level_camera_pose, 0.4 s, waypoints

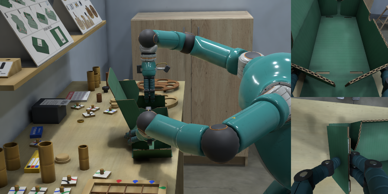R 1 526 1722, 0 100 -7, 1 -7 -100, 0, tips 0 -6 143, 12 8 147, -12 8 147. L 2 602 1477, 2 56 83, 100 1 -3, 126, tips 0 80 143, 12 -85 141, -12 -74 145. Base. Camera 635, -1 29 96, 100 3 0
R500632681500600493501493400000t500500500i500500500m500500500 L500650619502556583600501497126t500500500i500500500m500500500 B500500500

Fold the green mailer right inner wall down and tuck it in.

R500630668500600504501504400001t500519489i500479489m500479489 L501650620503557582600501496123t500493503i500506503m500506502
